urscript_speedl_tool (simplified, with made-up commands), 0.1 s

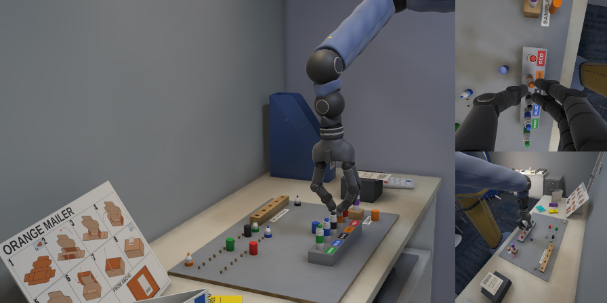R 274 492 1475, 9 100 -3, 88 -9 -46, 8, tips 0 -17 176, 15 16 179, -15 11 176. Base. Camera 603, -1 23 97, 100 3 0

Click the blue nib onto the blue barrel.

speedl(in_tool([0.000, 0.000, 0.000, 0.00, 0.00, 0.00]), a=5)
rq_move(223)
set_thumb([0.000, 0.000, 0.000])
set_index([0.000, 0.000, 0.000])
set_middle([0.000, 0.013, 0.001])
set_base([0.000, 0.000, 0.00])
